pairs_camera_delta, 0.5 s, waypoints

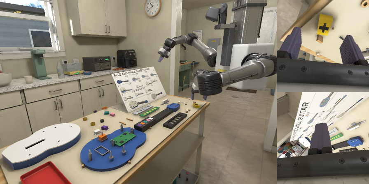R 192 -282 1361, -50 85 19, 86 46 20, 0. L 433 40 1089, 4 90 43, -100 2 6, 77. Base. Camera 436, -3 -96 -27

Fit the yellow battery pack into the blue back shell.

R: position x=+0 y=+0 z=+0 | L: position x=-2 y=+46 z=+33 rotation rx=+0.2 ry=-0.3 rz=-0.1 grip=-31 | base forward=+0 left=+0 turn_left=+0.0
